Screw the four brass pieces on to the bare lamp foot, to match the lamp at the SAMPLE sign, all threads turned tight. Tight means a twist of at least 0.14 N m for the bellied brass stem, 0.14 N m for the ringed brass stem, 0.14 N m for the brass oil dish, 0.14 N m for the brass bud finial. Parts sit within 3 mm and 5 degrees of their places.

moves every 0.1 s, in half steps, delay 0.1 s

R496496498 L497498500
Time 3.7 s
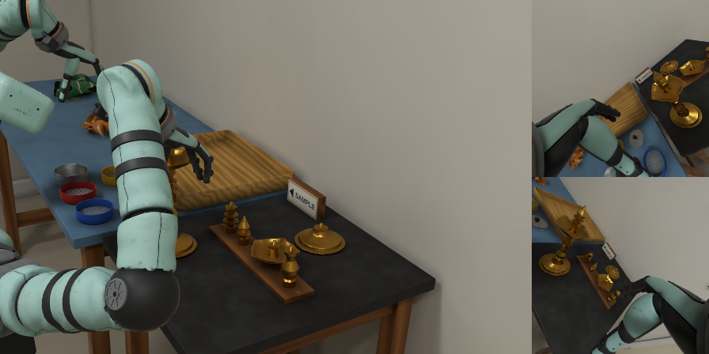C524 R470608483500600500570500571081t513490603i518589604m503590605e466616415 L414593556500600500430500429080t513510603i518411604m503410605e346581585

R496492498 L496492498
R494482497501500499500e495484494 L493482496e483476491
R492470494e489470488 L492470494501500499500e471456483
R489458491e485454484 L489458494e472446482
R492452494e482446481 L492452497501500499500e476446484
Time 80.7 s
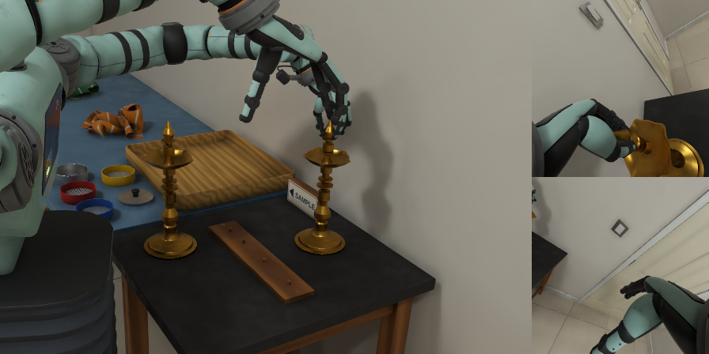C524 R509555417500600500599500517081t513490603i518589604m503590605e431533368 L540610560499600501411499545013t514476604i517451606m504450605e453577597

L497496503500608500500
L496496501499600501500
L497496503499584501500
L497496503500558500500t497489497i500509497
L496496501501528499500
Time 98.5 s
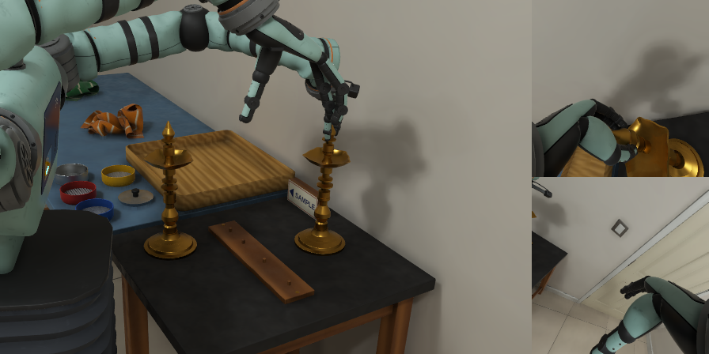C524 R509555417500600500599500517081t513490603i518589604m503590605e431532368 L540610561500600500462500408028t513481604i518441605m504441605e466561578

Lt499496500i499505500m500505500
Lt500496500i500506500
Lt500496500i500506500m500505500
Lt500497500i500506500m500505500
Lt500497500m500505500
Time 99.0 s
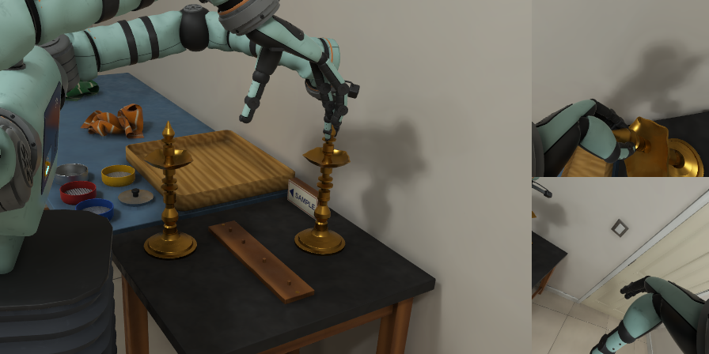C524 R510555417500600500599500517081t513490603i518589604m503590605e431532368 L540610561500600500462500408016t513477604i518448606m504447606e466561578

Lt500501500i500500499m500505499
Li500500499m500506499
Lt500501500
Lt500496499i500503499m500501499
Lt501491498i500506498m500502498
Lt501487497i500508498m500504498
L497498500500506500500
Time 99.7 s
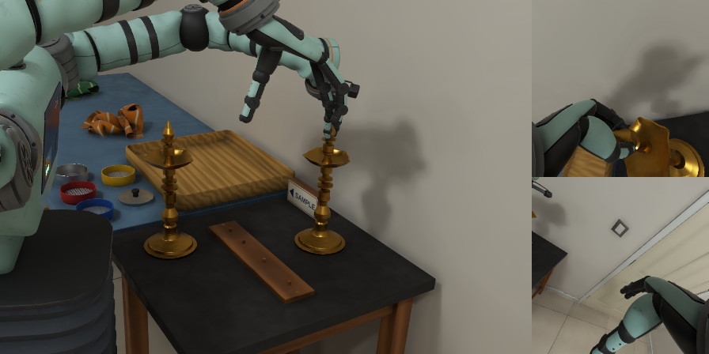C524 R510555417500600500599500517081t513490603i518589604m503590605e431532368 L540610561500600500462500408015t513476604i518449605m504448605e466561578

L497498500500530500500t500493499i499505499m500504499
L497498500500558500500
L497498500499584499500t500492498i499506498
L496498498497600500500t500491497i500508497m500504498
L496498498499608501500t500490497
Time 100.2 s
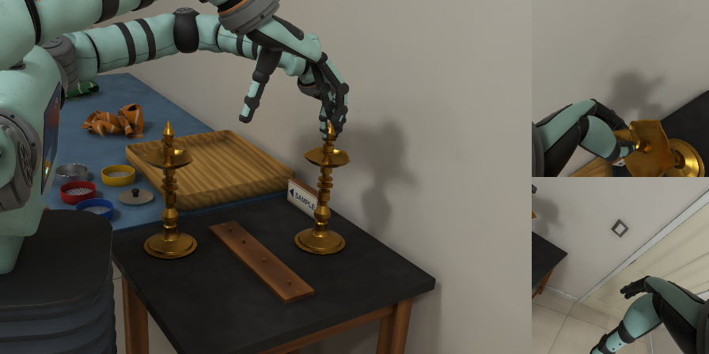C524 R509555417500600500599500517081t513490603i518589604m503590605e431532368 L540610561499600500416500446014t513476604i518449605m503449605e458566591

L496498498499610499500m500505498
L496496498499608499500
L496496501497608500500i499507498
L496496501497608500500
L497496500499608499500
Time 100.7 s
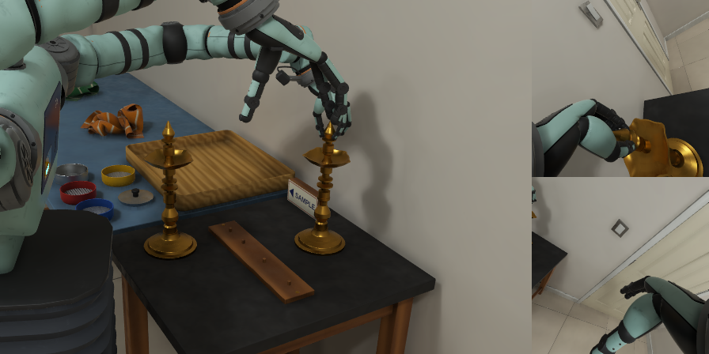C524 R510555417500600500599500517081t513490603i518589604m503590605e431532368 L540610561499600501416499554013t514475604i518450605m503449605e452576598

L497496500499608499500
L497496500499606501500
L497496500499592501500
L497496500500572500500
L496496498500542500500t497490497m501503499
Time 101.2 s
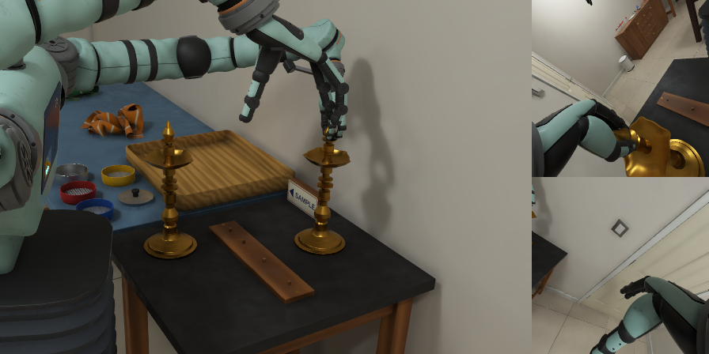C524 R510555417500600500599500517081t513490603i518589604m503590605e431532368 L540611561500600500480500598013t515475604i518450605m503450605e466577580

hold
hold
hold
Lt498494498i499505498m500502499
L497496500500492500500t499498500i500502500m500501500
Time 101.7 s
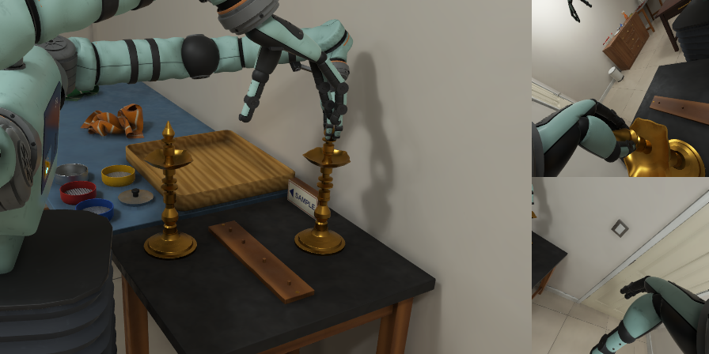C524 R509555417500600500599500517081t513490603i518589604m503590605e431532368 L540610561500600500486500599013t514476604i518450605m504450605e468576577

L497496500500468500500t500501500i500499500m500499500
L497496500500440500500
L497496503500416500500t500501500i500498500m500498500
L497496503500400500500t501501500i500497500m500497500
L497496500499394499500t500504500i500493500m500493500
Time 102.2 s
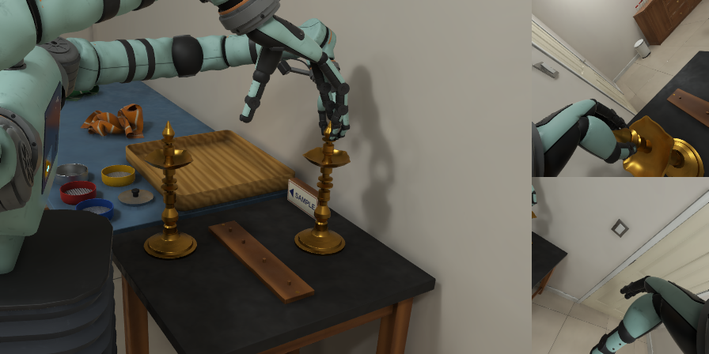C524 R510555417500600500599500517081t513490603i518589604m503590605e431532368 L540610561499600501431499572019t514479605i518447606m504448605e456579594

L497498497499392499500t500503500i500493500m500493500
L499498499499392499500t499501500
L499498501499394499500i500498500
L499496501500394500500
L499496501501392499500
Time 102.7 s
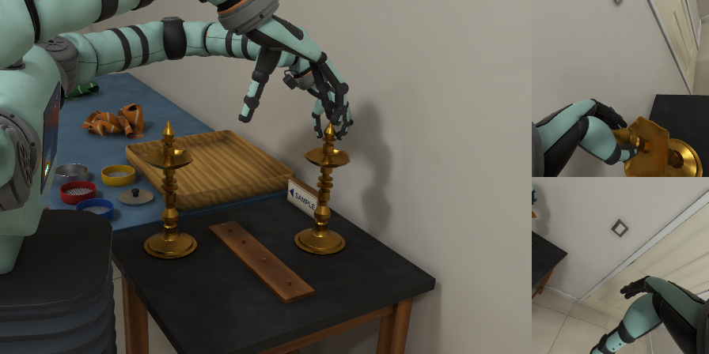C524 R509555417500600500599500517081t513490603i518589604m503590605e431532368 L540611561499600499402499478028t513481605i518440606m504441605e454569596

L499496501503392500500
L499496501503396500500
L499494501503408500500
L497494503503428500500
L497496503503458500500
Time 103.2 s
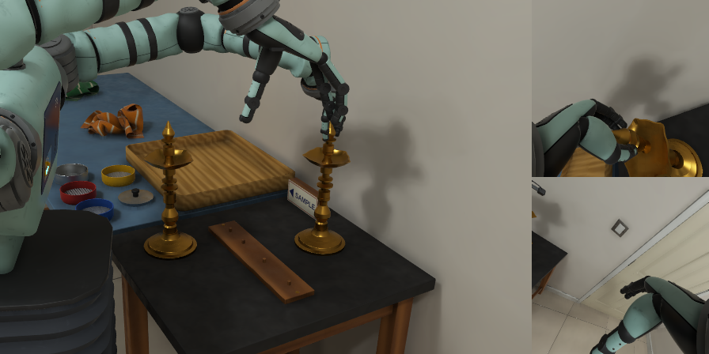C524 R510555417500600500599500517081t513490603i518589604m503590605e431532368 L540610561501600499456499410028t513481605i518440606m504441605e465562580

hold
hold
hold
Lt500496500i500504500m500503500
Lt500494500i500506500m500505500
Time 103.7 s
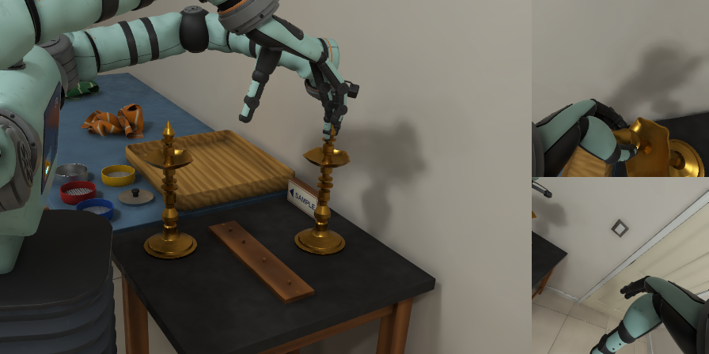C524 R509555417500600500599500517081t513490603i518589604m503590605e431532368 L540610561500600500462500408026t513480605i518441606m504441605e466562578

Li500506500m500505500
Lt500495500i500507500m500505500
Lt500501500i500506500m500505500
Li500507500m500505500
Lt500496499i499503499m500500499
